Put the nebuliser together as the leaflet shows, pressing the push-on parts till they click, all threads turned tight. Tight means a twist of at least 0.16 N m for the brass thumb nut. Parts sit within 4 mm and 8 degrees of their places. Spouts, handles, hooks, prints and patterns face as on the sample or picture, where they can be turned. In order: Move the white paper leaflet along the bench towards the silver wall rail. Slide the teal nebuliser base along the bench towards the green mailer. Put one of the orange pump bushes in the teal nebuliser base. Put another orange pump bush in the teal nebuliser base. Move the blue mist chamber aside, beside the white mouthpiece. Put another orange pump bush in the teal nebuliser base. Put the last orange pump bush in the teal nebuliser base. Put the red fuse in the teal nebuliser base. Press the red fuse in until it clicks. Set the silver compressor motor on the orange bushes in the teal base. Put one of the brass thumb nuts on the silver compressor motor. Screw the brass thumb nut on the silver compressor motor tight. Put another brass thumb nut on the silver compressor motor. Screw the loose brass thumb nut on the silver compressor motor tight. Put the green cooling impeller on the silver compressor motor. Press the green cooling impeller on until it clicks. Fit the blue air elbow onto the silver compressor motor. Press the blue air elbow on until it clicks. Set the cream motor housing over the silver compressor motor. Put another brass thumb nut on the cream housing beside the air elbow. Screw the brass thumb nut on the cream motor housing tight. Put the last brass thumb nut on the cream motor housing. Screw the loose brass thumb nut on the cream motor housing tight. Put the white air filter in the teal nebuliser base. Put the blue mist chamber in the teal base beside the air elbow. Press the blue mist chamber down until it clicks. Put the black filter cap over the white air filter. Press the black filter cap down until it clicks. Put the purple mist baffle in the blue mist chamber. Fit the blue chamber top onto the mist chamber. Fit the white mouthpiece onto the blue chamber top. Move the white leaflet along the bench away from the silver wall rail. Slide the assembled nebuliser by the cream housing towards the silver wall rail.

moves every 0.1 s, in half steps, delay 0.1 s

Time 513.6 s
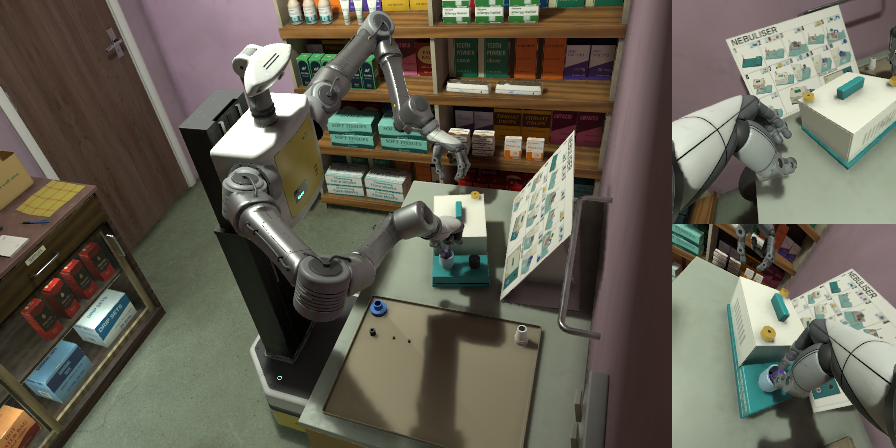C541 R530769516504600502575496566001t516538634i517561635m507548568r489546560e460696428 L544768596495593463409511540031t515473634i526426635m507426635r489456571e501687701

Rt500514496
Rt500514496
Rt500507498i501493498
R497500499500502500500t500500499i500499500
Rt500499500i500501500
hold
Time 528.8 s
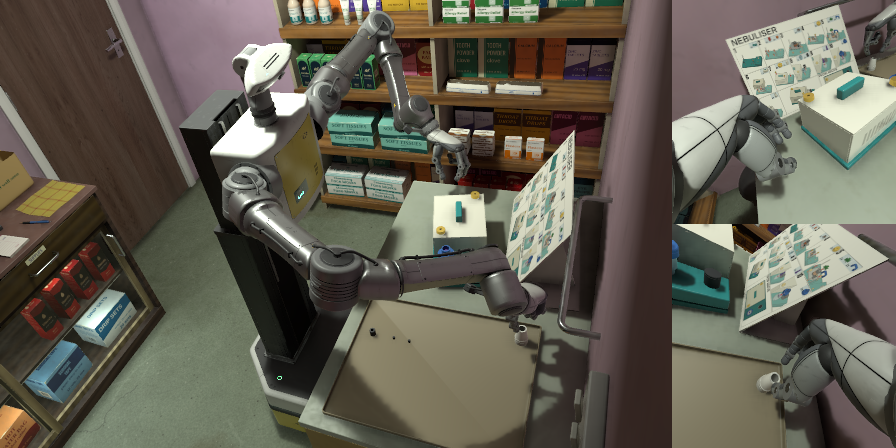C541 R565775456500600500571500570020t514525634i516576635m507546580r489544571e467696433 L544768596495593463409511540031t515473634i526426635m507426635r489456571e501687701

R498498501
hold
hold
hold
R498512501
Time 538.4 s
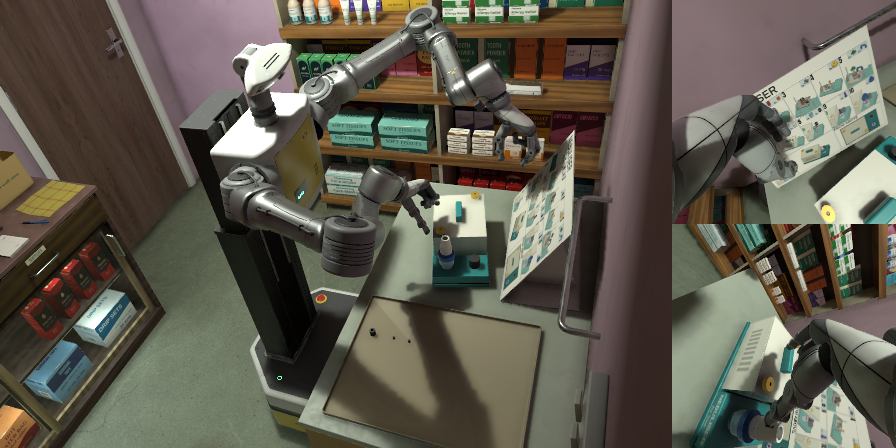C541 R522756538549585480538499593074t509490633i517612634m507547581r489543572e476685441 L584730556482598490408487536041t514478634i526421635m507421635r489456571e539673655

R477546541490480472500 L565448429515498505500
R480552537492482473500 L566452431512498504500
R484564532495484476500 L558462438511498502500
R486576525495486481500e500594517 L549470448510498503500
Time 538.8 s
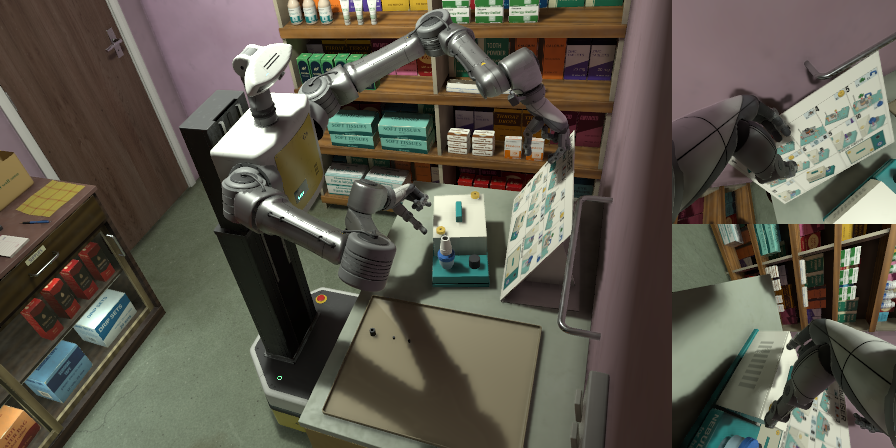C541 R519764546567572483525500597074t509490633i517612634m507547581r489543572e482703447 L597720541477597499409478534041t514478634i526421635m507421635r489456571e544668631

R489582517498492488500e494584513 L539480460507498502500
R493580509500496494500e488572507 L533486468506498500500
R497566503499498498500 L527494475506498500500
R496548501 L524496474507498502500
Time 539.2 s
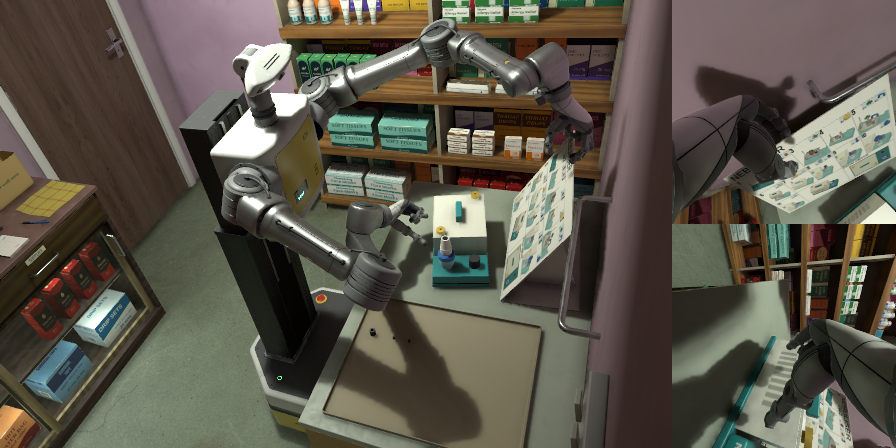C541 R517778550575565486519500598074t509490633i517612634m507547581r489543572e481721450 L605715533474596504409474532041t514478634i526421635m507421635r489456571e545668612

R497526499 L524504474
L523512476504498500500
L516520486
L507524491502500499500
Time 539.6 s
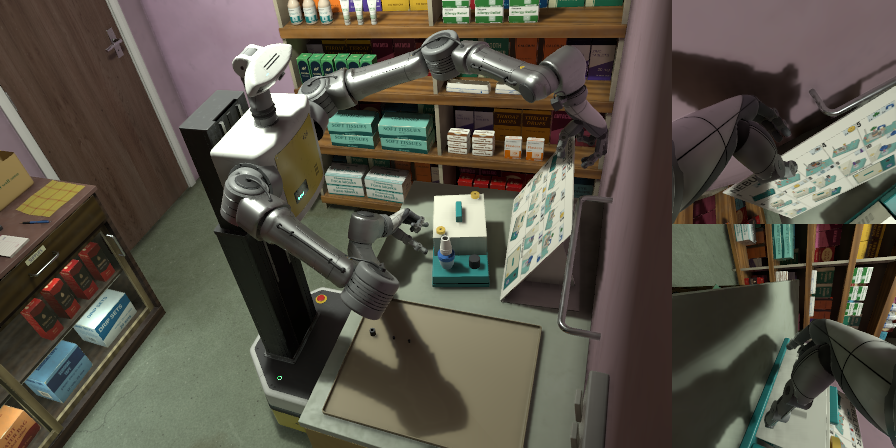C541 R517787550575564486518500598074t509490633i517612634m507547581r489543572e480726450 L611715528472596508409471530041t514478634i526421635m507421635r489456571e544670598

L501516497
L498506501
hold
hold
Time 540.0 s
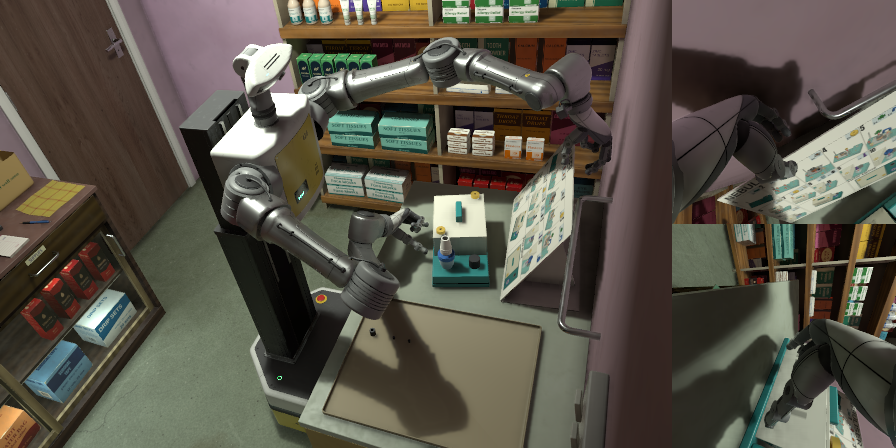C541 R517787550575564486518500598074t509490633i517612634m507547581r489543572e480726450 L613719526472596509409470530041t514478634i526421635m507421635r489456571e543673595

hold
hold
L495498504
hold
hold
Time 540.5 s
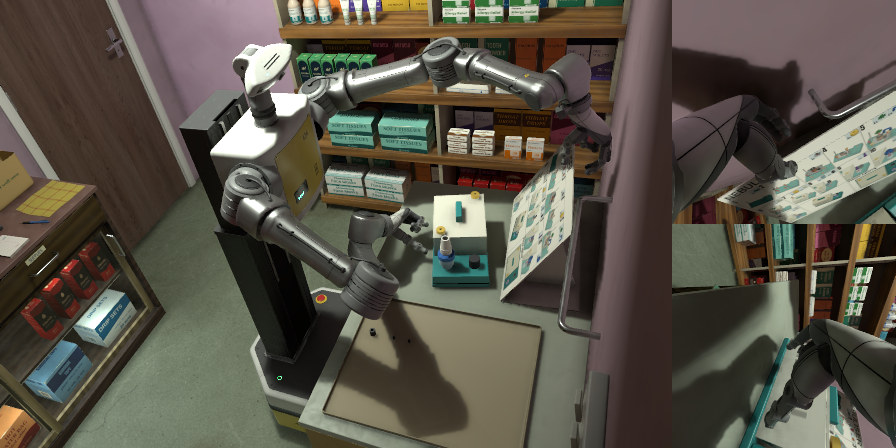C541 R517787550575564486518500598074t509490633i517612634m507547581r489543572e480726450 L613719526472596509409471530041t514478634i526421635m507421635r489456571e544672595

hold
L493506503t500499500i500501500m500501500
L487516505t501496500i500504500m500504500
L485520506e503502509
L487520505i500504500m500504500e504504505
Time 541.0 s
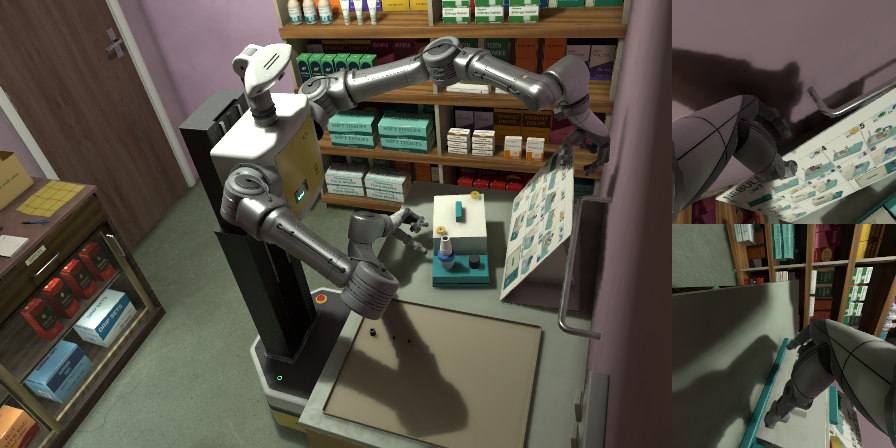C541 R517787550575564486518500598074t509490633i517612634m507547581r489543572e480726450 L612721526472596509409471530038t514476634i526422635m507422635r489456571e544673597

L488518502t500497500i500504500m500504500
L490520502
L492520501t500500501i500499500m500499500
L494520502500498500500t500493499i499504499m500503499r500500499
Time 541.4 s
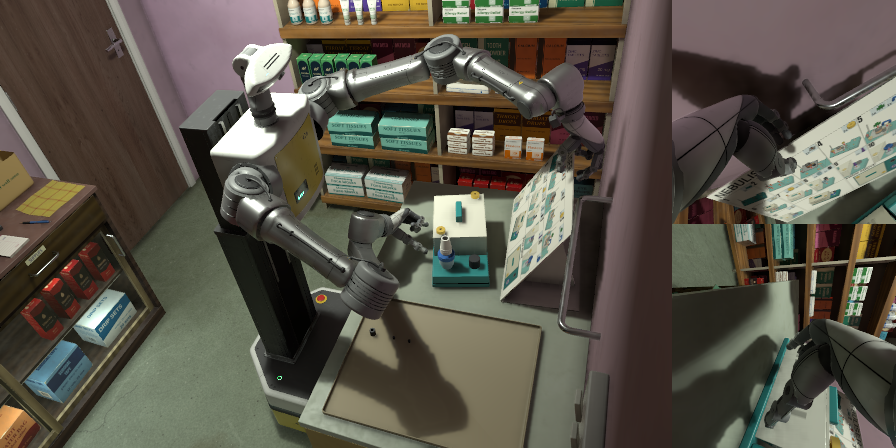C541 R517787550575564486518500598074t509490633i517612634m507547581r489543572e480726450 L610725527472596509409471530029t515472634i526427635m507427635r489456571e545673600

L494520502t500501500i500501500m500501500r500500501
L496518501t500497499i500501500m500501500
L496518501t501488497i499505499m500505499r500500499
L496516501t500501501i500499501m500500501r501500500
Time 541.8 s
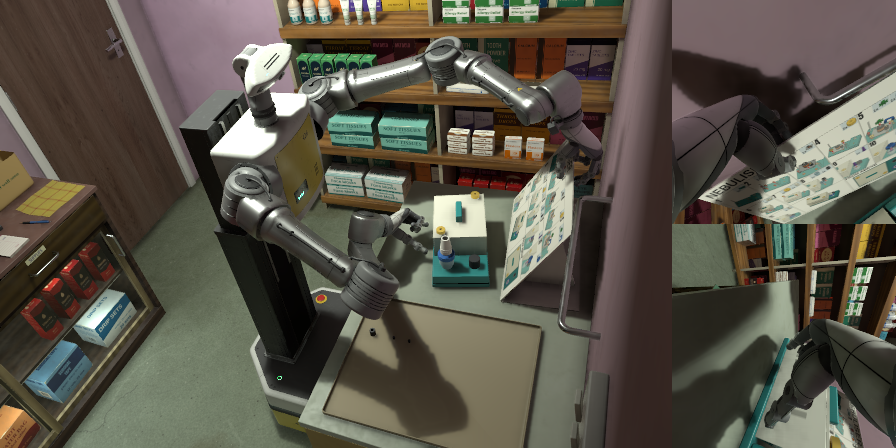C541 R517787550575564486518500598074t509490633i517612634m507547581r489543572e480726450 L610729527472596509409471529025t515470634i526429635m507428634r489457571e546675602

Lt500497500i500502500m500502500r500500499
L498502501t499507502i501497501m500497501r500500501
hold
Lt500499500i500503500m500503500
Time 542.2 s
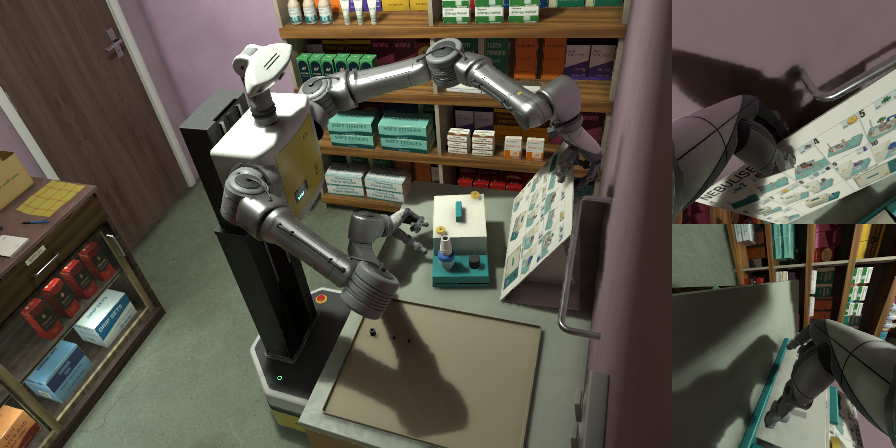C541 R517787550575564486518500598074t509490633i517612634m507547581r489543572e480726450 L610732527472596509409471529021t516467634i526430635m507430635r489457571e546677602

L496498501t501495500i500505500
Li500505500m500505500
Lt501496500i500505500m500504500
Lt501497500i500505500m500504500
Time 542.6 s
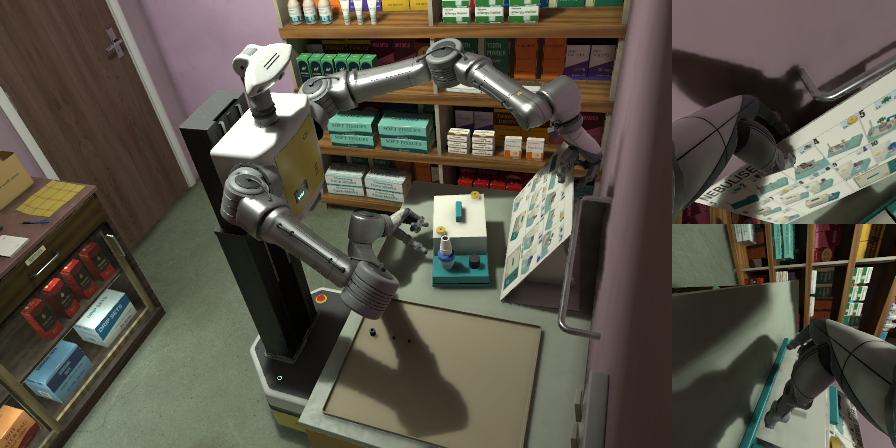C541 R517787550575564486518500598074t509490633i517612634m507547581r489543572e480726450 L610732527472596509409471529016t516465634i526433635m507433635r489456571e546677602

Lt500497500i500506500m500504500
Lt500497500i500506500m500504500
Lt500497500i500506499m500504500
Lt501497500i500506499m500505500
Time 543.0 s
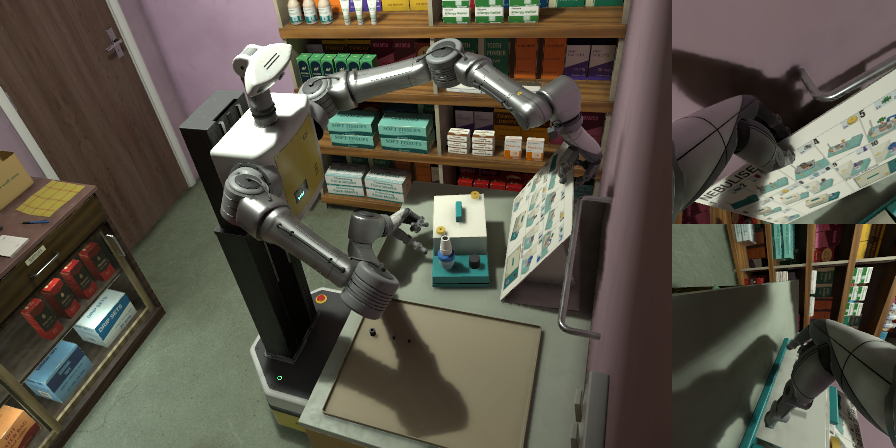C541 R517787550575564486518500598074t509490633i517612634m507547581r489543572e480726450 L610732527472596509409471529007t517462634i526440636m507438635r489456571e546677602

Lt501497500i500501500m500505500
Lt501496500m500505500
Lt500494498i498503499m500502499r500500499
Lt502481493i497511496m499507495r500500497
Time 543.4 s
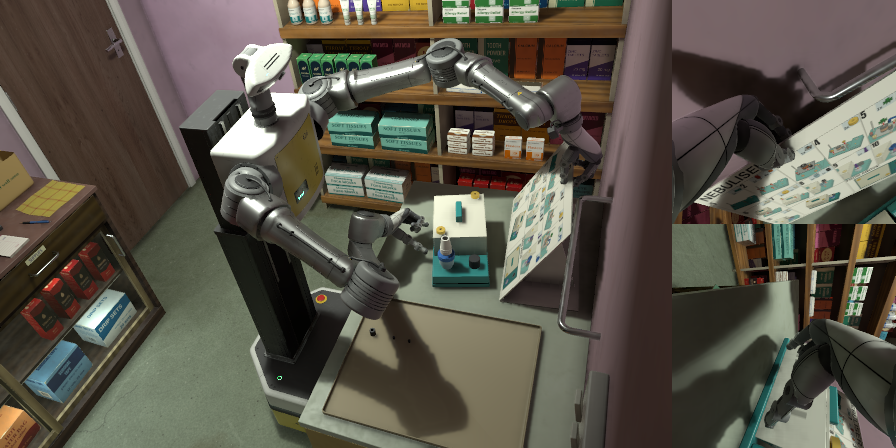C541 R517787550575564486518500598074t509490633i517612634m507547581r489543572e480726450 L610732527472596509409471529001t517459635i526442636m507442636r489456571e546677602

Lt503470485i496516493m499513491
Lt504469484i496516492m499515491r500500497
Lt503468484i496517492m498515491r500500497
Lt503470485r500500497
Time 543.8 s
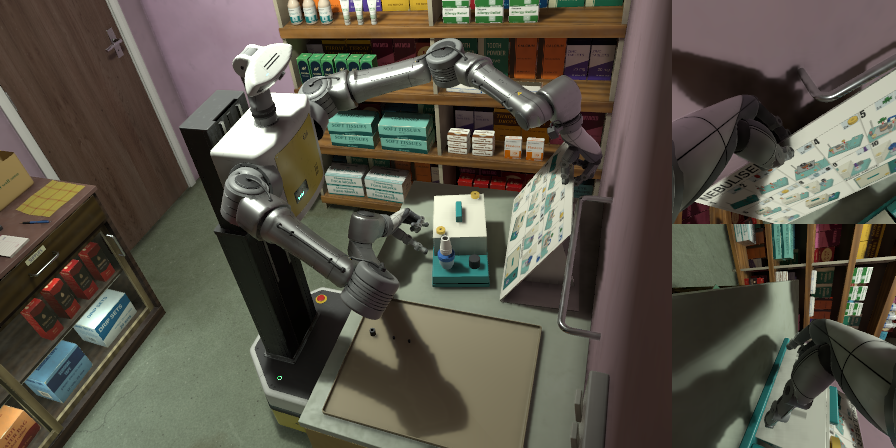C541 R517787550575564486518500598074t509490633i517612634m507547581r489543572e480726450 L610732527472596509409471529000t517456633i525443635m507443634r489456568e546677602

Lt503469485r500500497
Lt503469484m497515492r500499497
L496496501500502500500t503468484i491515493r500499497
Lt504468484r500499497
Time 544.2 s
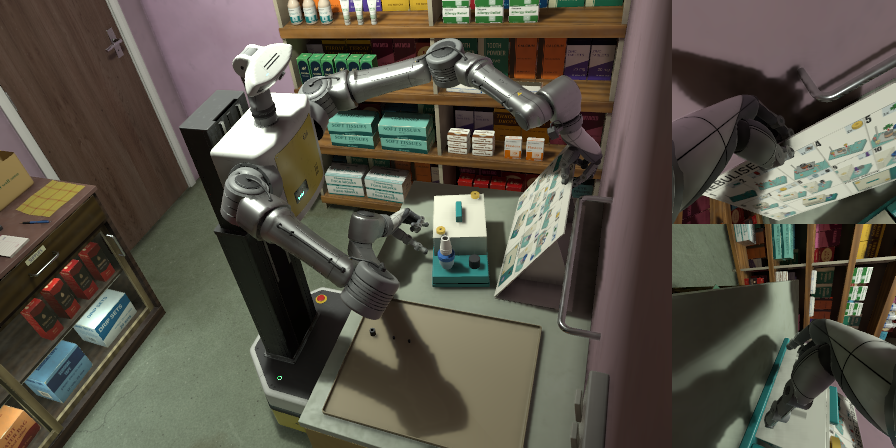C541 R517787550575564486518500598074t509490633i517612634m507547581r489543572e480726450 L610732527472596509409471529000t517457633i530445635m507443635r489456564e546677602

Lt504469485m499516491
Lt503469485i499518492r500499498
L498498501500498500500t503469485
Lt503469485r500499499
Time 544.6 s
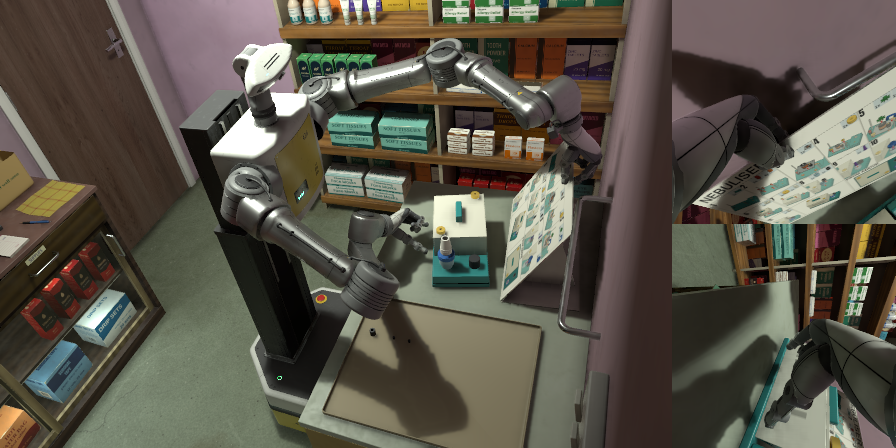C541 R517787550575564486518500598074t509490633i517612634m507547581r489543572e480726450 L610732527472596509409470530000t517456633i521443635m506443635r489455561e546677602

Lt503469485i496517492r500499499
Lt503469484
L493496503t502469484
L485490506t502469485
L476484509t502470485
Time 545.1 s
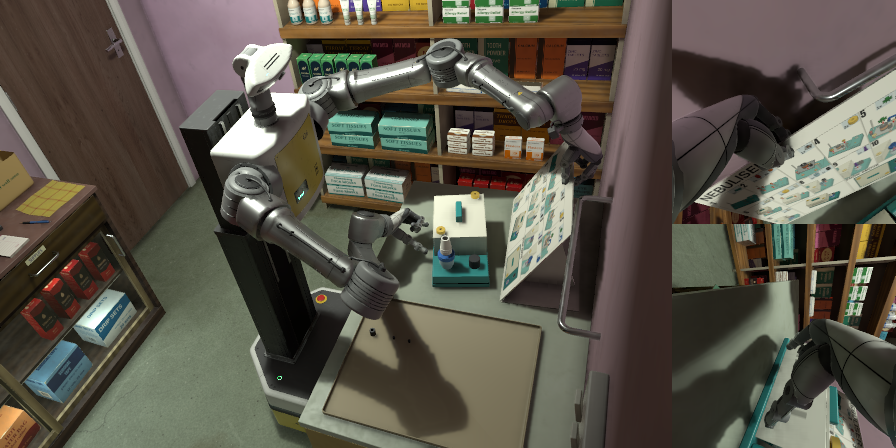C541 R517787550575564486518500598074t509490633i517612634m507547581r489543572e480726450 L610732527472595509409470529000t517456633i525444635m506443635r489454560e546677602

L464476511t502470485
L454470515t502470485
L447468518t502470485e497472537
L456462514t502469485e495472525
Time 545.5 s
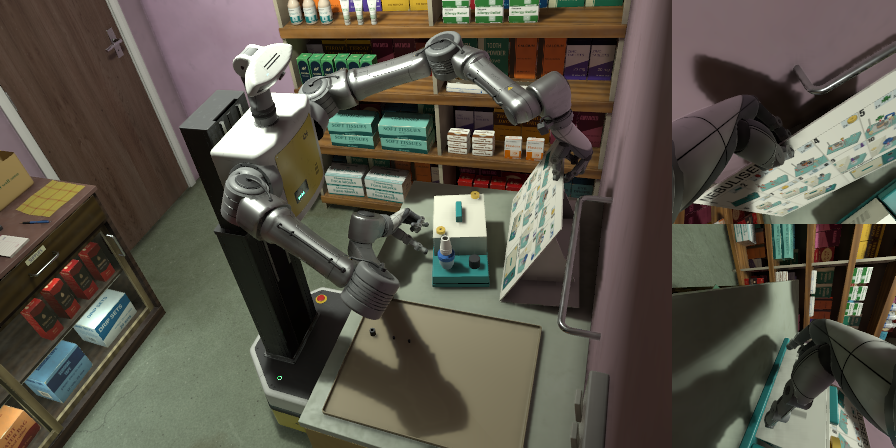C541 R517787550575564486518500598074t509490633i517612634m507547581r489543572e480726450 L603729529472596509409471529000t517457633i525444635m506443635r489454560e546673609

L475456507t502469484e493476505
L492442501t502469484
L497426499t502469484
L497416499t502469484
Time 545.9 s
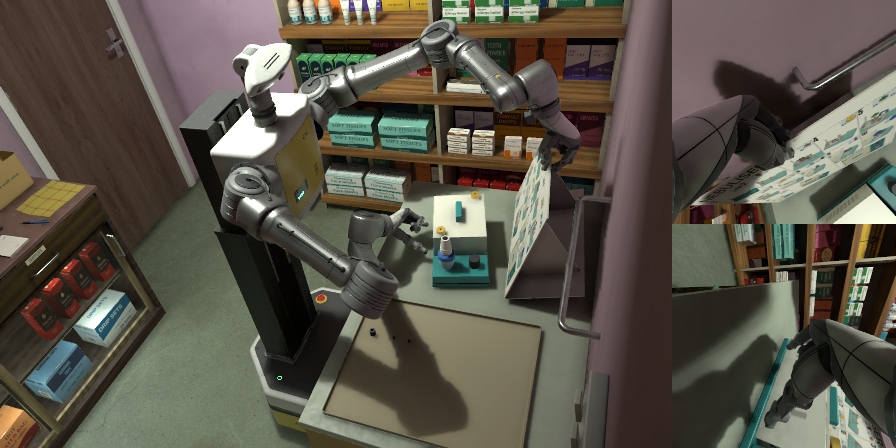C541 R517787550575564486518500598074t509490633i517612634m507547581r489543572e480726450 L598721531472596509409471529000t517457634i525444635m506444635r489454560e545667613

L496410501t501469484
L494414507t501469485
L489424517t501469485i496516493e487466494
L484430536500502500500t501469485e488466519
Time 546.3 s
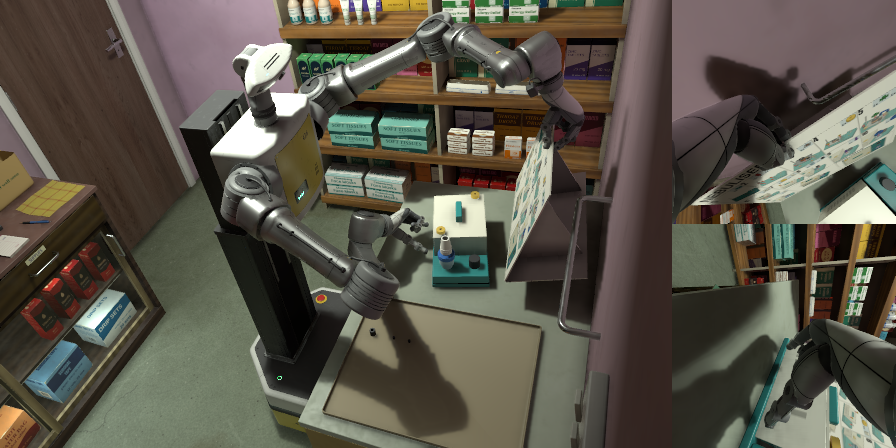C541 R517787550575564486518500598074t509490633i517612634m507547581r489543572e480726450 L598706531472596509409471529000t517457634i525444635m506444635r489454560e542661610

L474432557t501469484i497516492e487468545
L468436574500504500500t501469485i499518492m499514492e486472565
L462442587t501469484
L460446594501504502500t500469484i499519491m499512493
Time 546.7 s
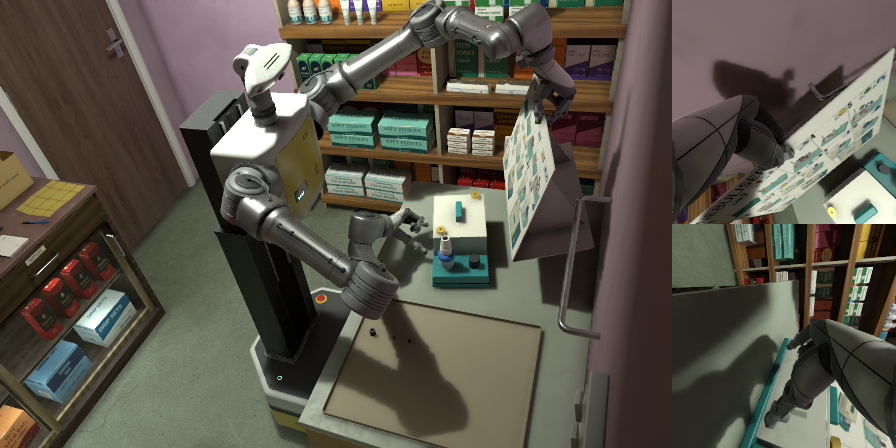C541 R517787550575564486518500598074t509490633i517612634m507547581r489543572e480726450 L594691541472596509409471530000t517457634i522443636m506445634r489454560e539653620

L458454594501504502500t500469485i498518492
L456460595501504502500t500469484i497516492
L455466598503504501500t500468484i499517492
R498498501 L456470600503504501500t499469484i501519491e466494585
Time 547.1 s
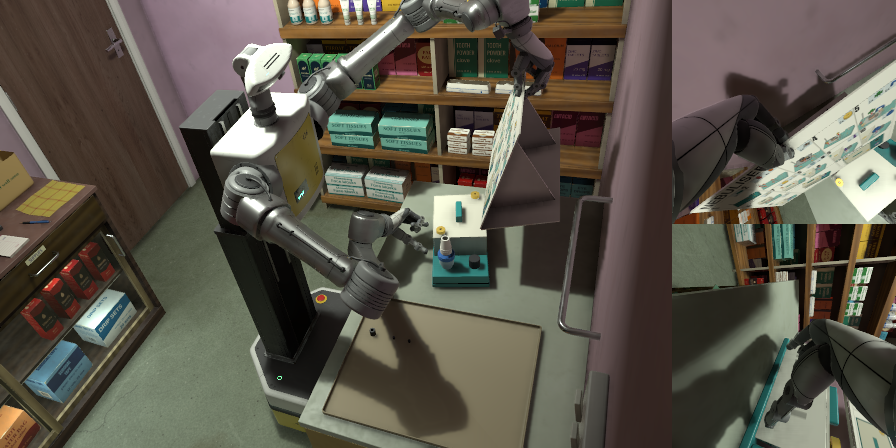C541 R517787550575564486518500598074t509490633i517612634m507547581r489543572e480726450 L586682560473596509410471533000t517457634i520444635m506445634r489454560e535650640

L456474600501504502500t499469484i502521490e463496584
L458480594501504502500t499469485e463502578
L463486584501504502500t498469485i498520491m500510494
L469494565501504502500t498469485i497515494m500512493
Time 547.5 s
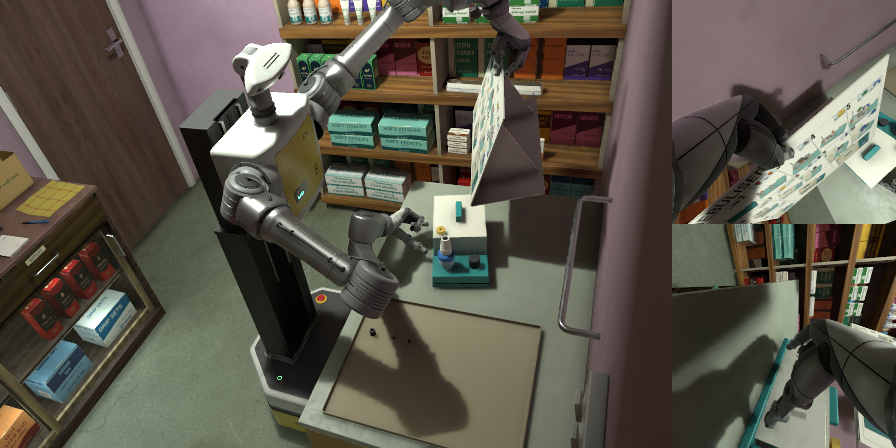C541 R517787550575564486518500598074t509490633i517612634m507547581r489543572e480726450 L577677580473596510411471535000t517457634i525444635m506445634r489454560e527649658

L478504544t498468484i496510495m499515491
L486506525t498468484i495508496m496517490
L493502511t498468484
Lt498469485i496512495m501516491
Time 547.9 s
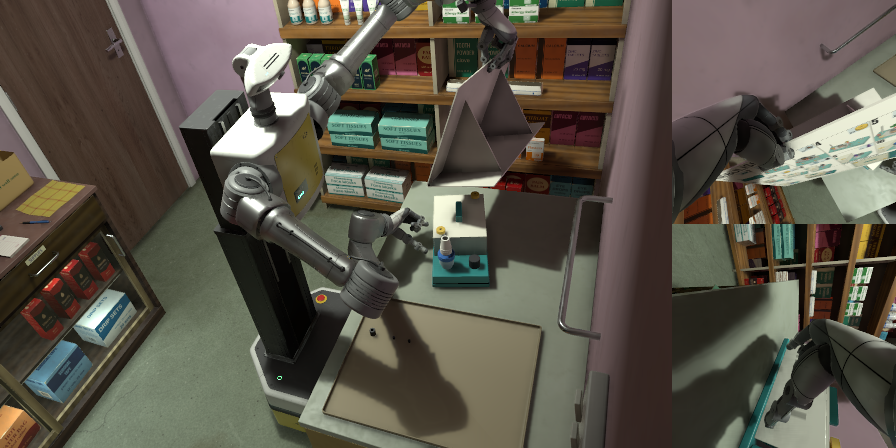C541 R517787550575564486518500598074t509490633i517612634m507547581r489543572e480726450 L573678591473596510412471537000t517457634i526445635m505442635r489454560e522651668

Lt498469485i496516493m500513493
L495496498t498469485i496518492m500510494
R499498498 Lt498469484
R506498498 Lt498469484i496515493
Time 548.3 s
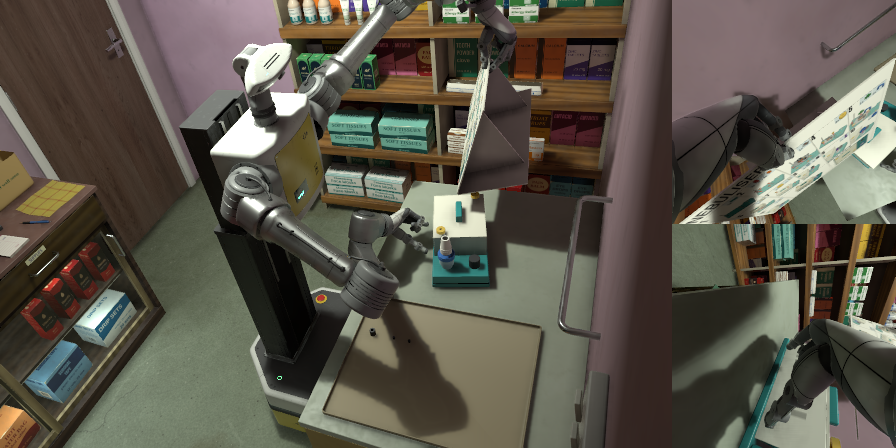C541 R517787550575564486518500598074t509490633i517612634m507547581r489543572e480726450 L573678591473596511412471536000t517457634i526443636m502446634r489454560e521651668

R510498498 Lt497469484m503513492
R512498498 L497496499t497469485
R512498498 Lt497469485
R511498496 Lt497469485m498513493
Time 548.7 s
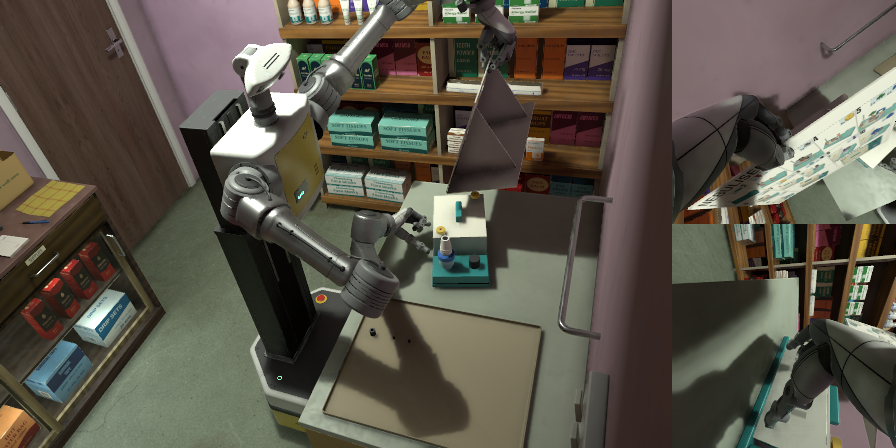C541 R519787550575564486518500598074t509490633i517612634m507547581r489543572e480725450 L573678591473596511412471536000t517457633i527444635m507444634r489454560e521651668

R513498495502502499500 Lt497469485
R519496493502504499500 Lt497469485
R526498488500508500500 Lt496469484m504514492
R539498483499510498500i499500500e508486504 Lt496469484
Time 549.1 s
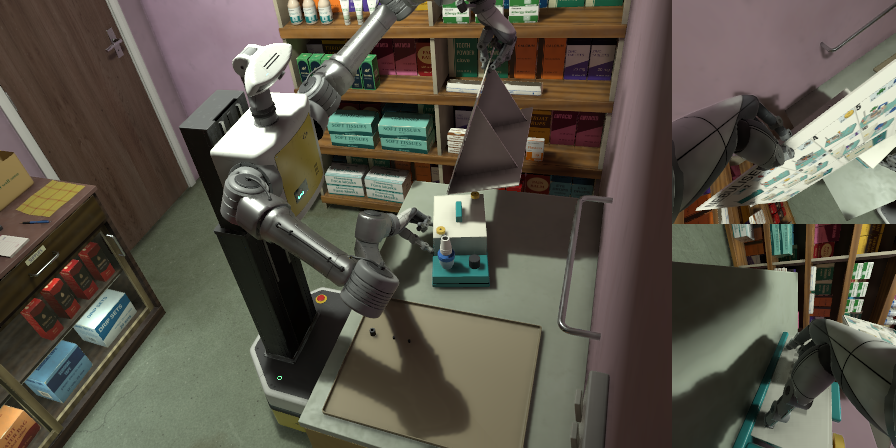C541 R522787549575565486519500598074t509490633i517612634m507547581r489543572e480725450 L573678591473596511412471536000t517457634i527444635m501444634r489454560e521651668

R550498479499514498500 Lt496469484
R559498476500516500500 Lt496469484m502513493
R563498474500518500500i498497501 Lt496469485
R564498472500518500500i498497501 Lt495469485
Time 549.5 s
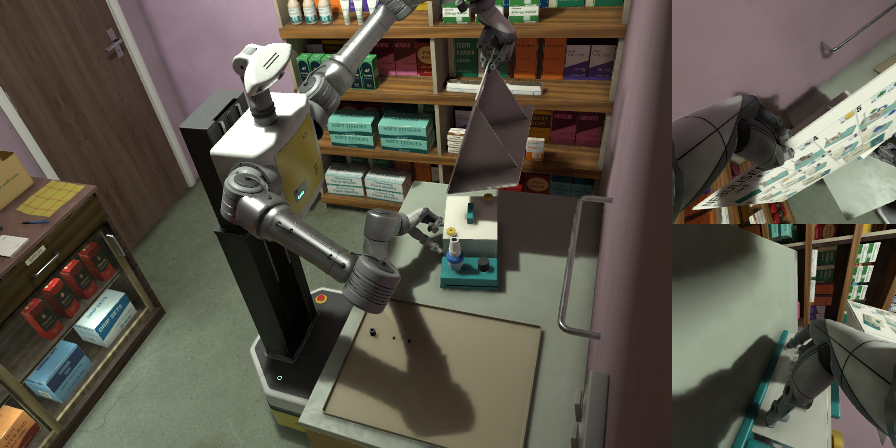C541 R530787547574564480526500596075t509490633i518614634m507547581r489543572e481723451 L573678592473596511412471536000t517457633i527444635m504444634r489454560e522651668

R564498472499518498500i497496501e511492511 Lt495469485m499513493
R566498471499518498500e513488512 Lt495469485
R567498473499518498500i498496501 Lt495469485
R566498471500518500500i498496501 Lt495469485
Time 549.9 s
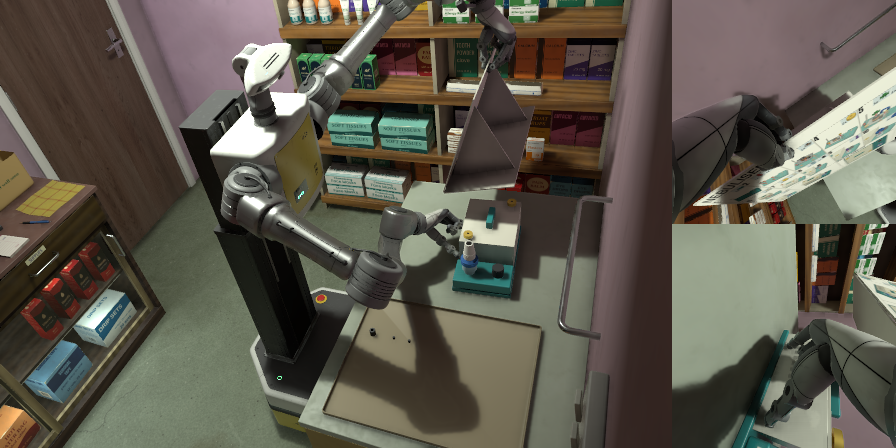C541 R542787541571565471538500593074t509490633i517614634m507547581r489543572e483721453 L573678591473596511412471536000t517457633i527444635m507444635r489454560e522651668

R566498471500520500500 Lt495469485
R565498469499518498500 Lt495469485
R564498472499518498500i499497501e513498517 Lt495469485
R562498471502518499500i500497501e516492520 Lt495469485
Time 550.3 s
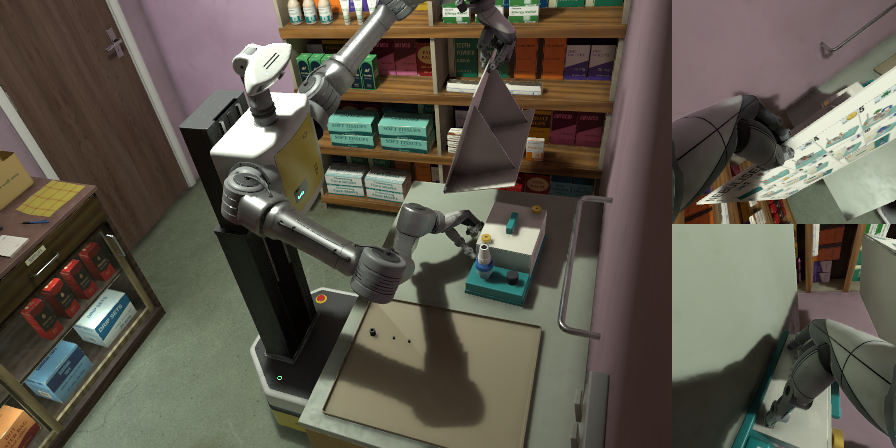C541 R555787536566565462549500587074t509490633i515612634m507547581r489543572e486721456 L573678591473596511412471536000t517457633i527444635m507444635r489454560e522651668

R557498475502516499500e513494517 Lt495469485
R549498477499512498500 Lt495469485
R538498482499510498500t500501500 Lt495469485
R530498483500508500500i500499500 Lt495469485
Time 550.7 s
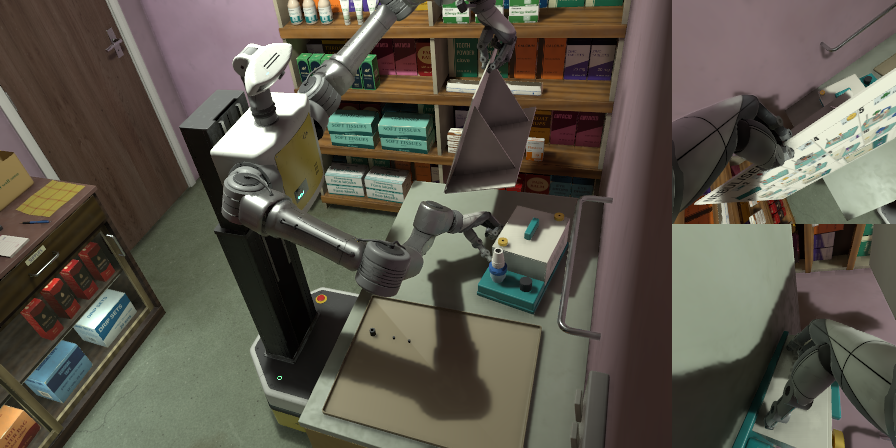C541 R568787531561565455560500580074t509489633i516610635m507547581r489543572e488720459 L573678591473596511412471536000t517457633i527444635m507444635r489454560e522651668

R519498489t500502500i500499500 Lt495469485
Ri501500500 Lt495469485
R496498501499500498500t500504500 Lt495469485
R488498507t501505501i500501500 Lt495469485
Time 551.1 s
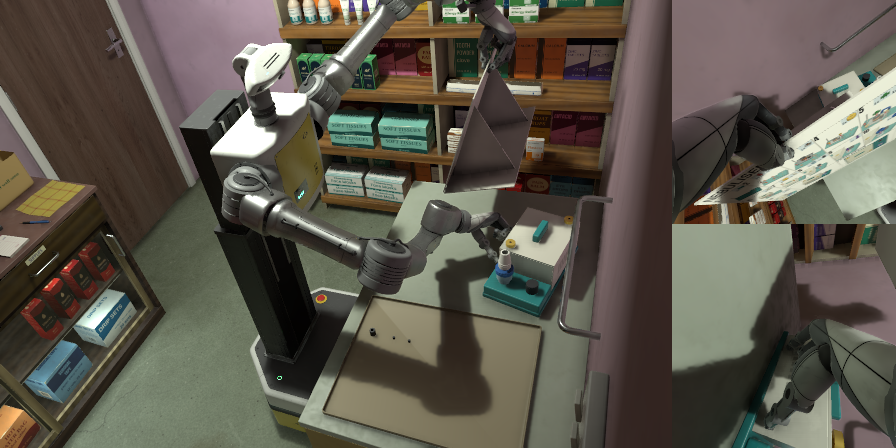C541 R573787529559565452563500578075t509488632i516611635m507547581r489543572e489720461 L573678591473596511412471536000t517457633i527444635m507444635r489454560e522651668

R480498514 Lt495469485
R473498519t500499501i500501500 Lt495469485
R474498516t500498500 Lt495469485
R484498508t500498500 Lt495469485
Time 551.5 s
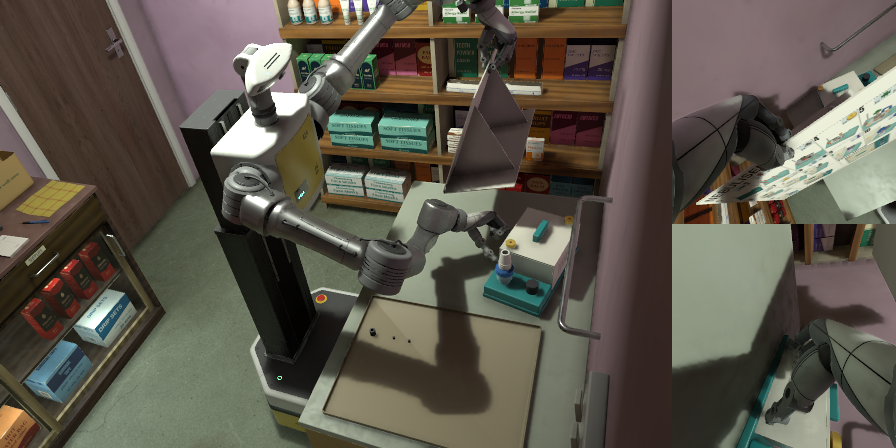C541 R570787531560564452563500578071t509492633i516612634m507547581r489543572e489721461 L573678591473596511412470536000t517457633i527444635m507444635r489454560e521651668

Rt500499500 Lt495469485
Lt495469485
Lt495469485
R489494498501500502500e501490497 Lt495469485
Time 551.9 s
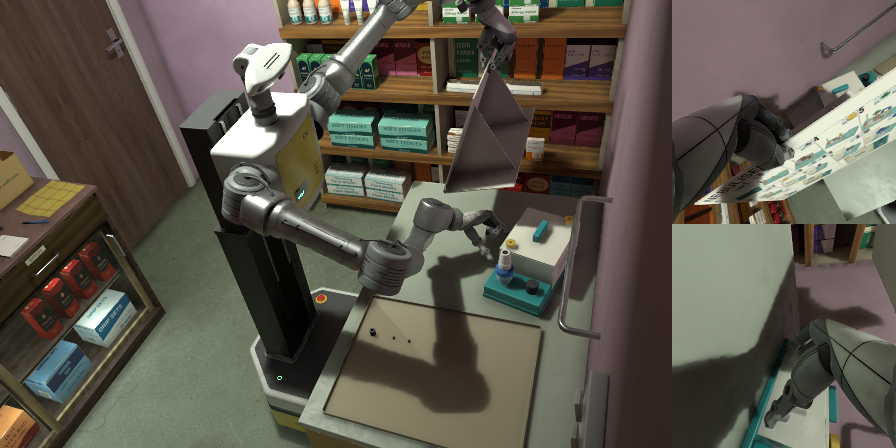C541 R568787532560564452563500578073t509490633i517611635m507547581r489543572e489722461 L573678591473596511412471536000t517457633i527444635m507444635r489454560e521651668

R473488491503502503500e498482488 Lt495469485
R458478479507502508500e486476467 Lt495469485
R444470463511504513500e472472448 Lt495469485
R436460447513504517500e460460434 Lt495469485
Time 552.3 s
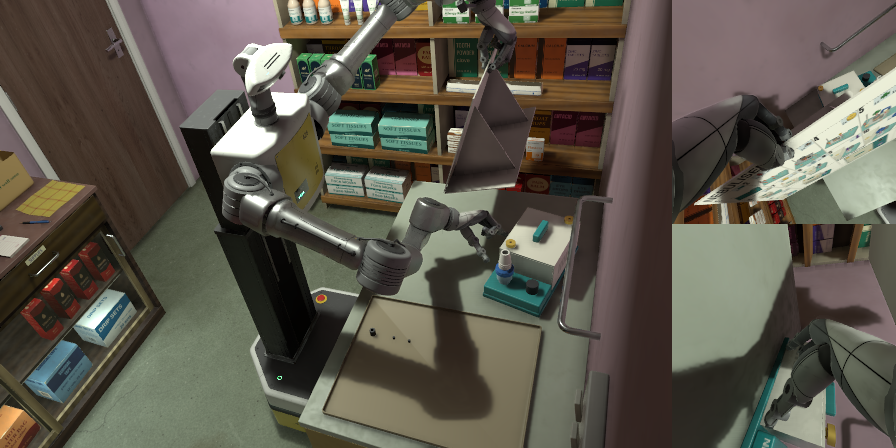C541 R564785530558567453563500578073t509490633i517611635m507547581r489543572e488719458 L573678591473596511412471536000t517457633i527444635m507444635r489454560e521651668

R428454433515506518500e447446421 Lt495469485
R429452424516506520500 Lt495469485
R431450419518506521500 Lt495469485
R436450415519506523500 Lt495469485
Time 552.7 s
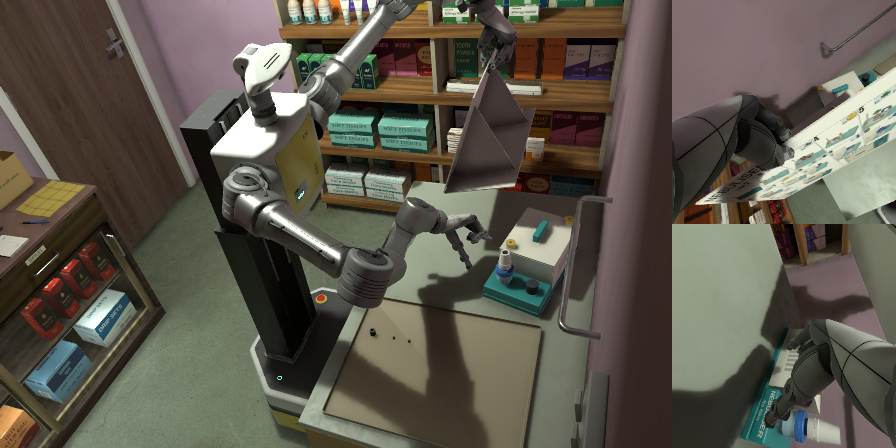C541 R550777518548578459566500575073t509490633i517611635m507547581r489543572e477709443 L573678591473596511412471536000t517457633i527444635m507444635r489454560e521651668

R439450412519506523500 Lt495469485
R442450408519506523500e404416436 Lt495469485
R446450407518508521500e401414445 Lt495469485
R450450406520508520500e403410462 L489498493500502500500t495469485
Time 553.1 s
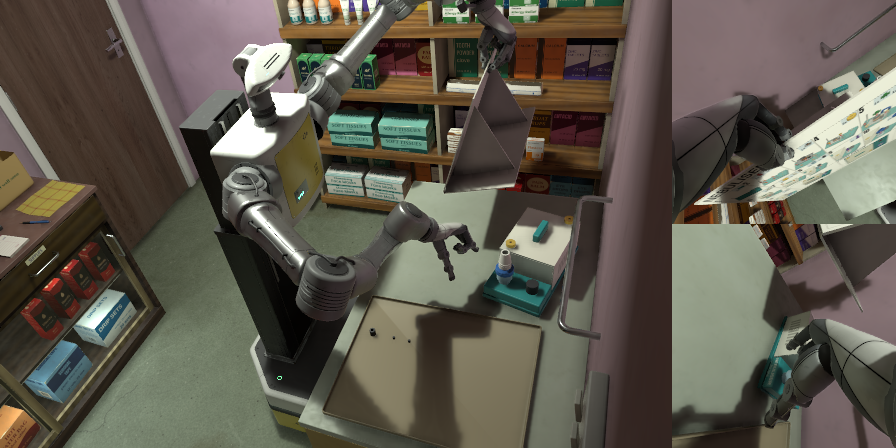C541 R537768501534589469568500573073t509490633i517611635m507547581r489543572e459695427 L573678591473596511412471536000t517457633i527444635m507444635r489454560e521652668

R453452402521506522500e405408473 L477502485t495469485
R458452398521506522500 L462508473502504499500t495469485i495515493
R461454395521506522500 L447514462502506499500t495469485
R468458397520506520500 L436522453500508500500t495469485
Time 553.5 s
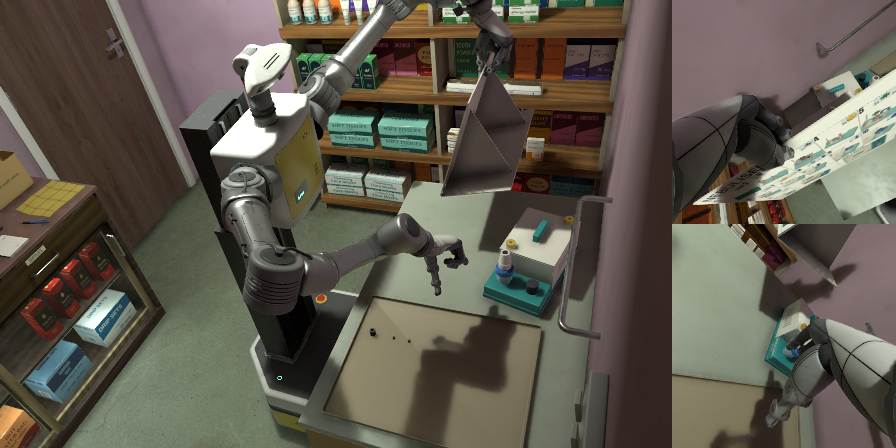C541 R527759482519596481571500570073t509490633i517611635m507547581r489543572e438677420 L569680589473596512412471537000t517457633i527444635m507444635r489454560e521651668

R476460400517508517500 L430528449499508503500t495469485
R483464408514508516500e463468503 L429532447499508503500t495469485e507492485
R488472417514506516500 L426538444499508503500t495470485
R493484430513502512500 L422542444500508500500t495470485
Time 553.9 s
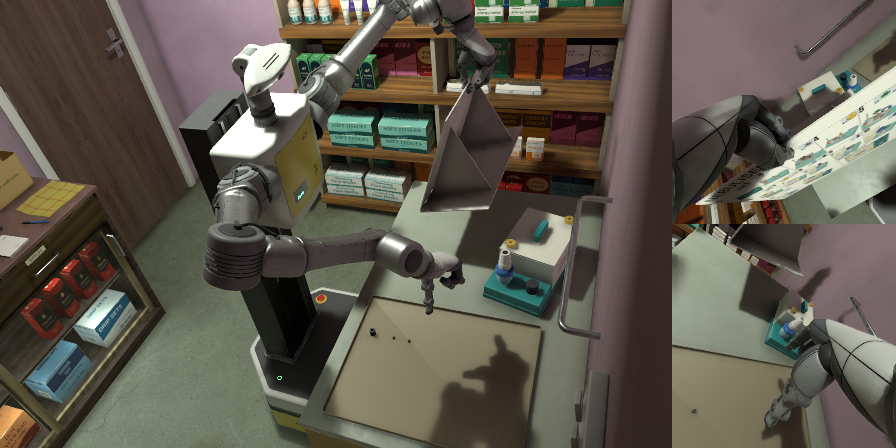C541 R521752463507599493575500566073t509490633i517611635m507547581r489543572e426663422 L556686578474596513414470542000t517457633i527444635m507444635r489454560e522650666

R501496451509502507500 L422550444500508500500t495469485
R505504473504502505500 L427556448499508503500t495469485
R503504490 L434566454499508503500t495470485
L443570461498506501500t495470485
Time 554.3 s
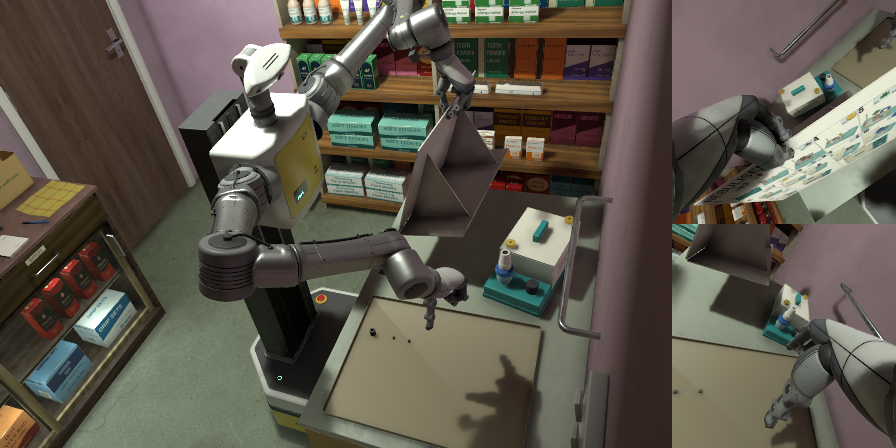C541 R521751452501600500576499565073t509490633i517611635m507547581r489543572e423666420 L541696567475596515417471547000t517457633i527444635m507444635r489454560e525650661

R498498501 L455572472498504501500t495470485e523514470
R498498501500500500500 L470564481t495470485e521516475
L484552491501502502500t495470485e518518485
L492536496t495470485e514518491
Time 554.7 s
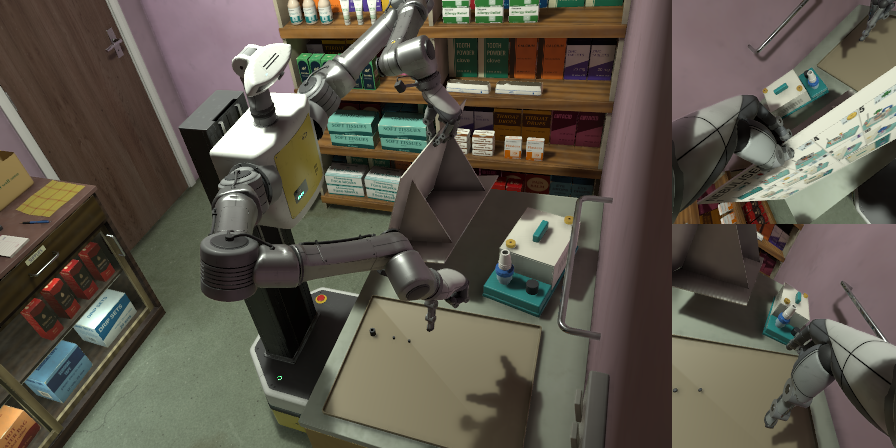C541 R521751452500600500576500565073t509490633i517611635m507547581r489543572e424666420 L532709561475596516418471550000t517457633i527444635m507444635r489454560e530652655

L498516501t495470485e507510495
L499502503t495470485
Lt495470485
Lt495470485
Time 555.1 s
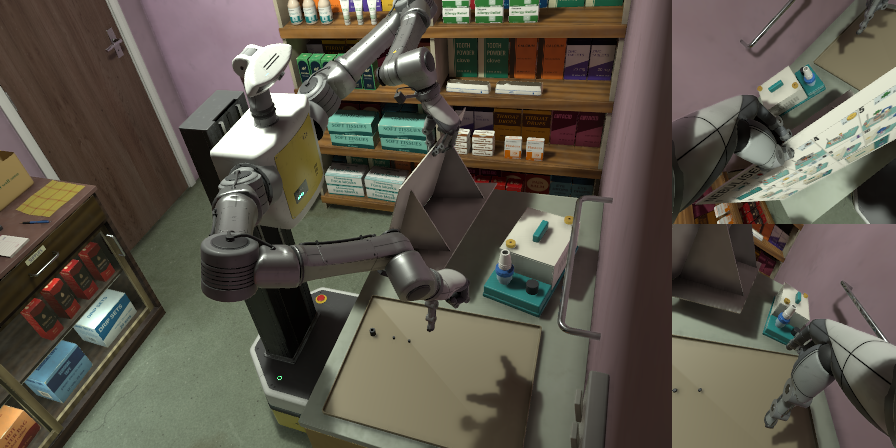C541 R521751451500600500576500565073t509490633i517611635m507547581r489543572e424666420 L531716559475595516419470551000t517457633i527444635m507444635r489454560e531654654

Lt495470485
Lt495470485
L501496502t495470485
Lt495470485
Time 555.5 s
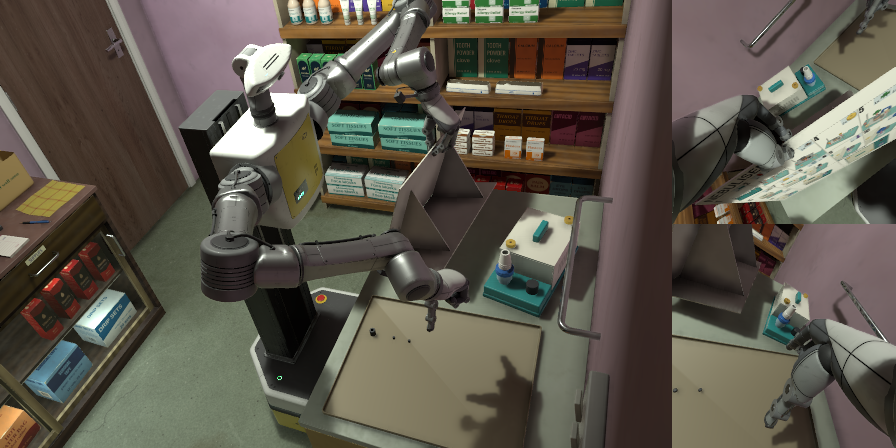C541 R521751451500600500576500565073t509490633i517611635m507547581r489543572e424667420 L531716560475595516419470550000t517457633i527444635m507444635r489454560e531654654

Lt495470485
L498498501t494470485
Lt494470485
Lt494470485
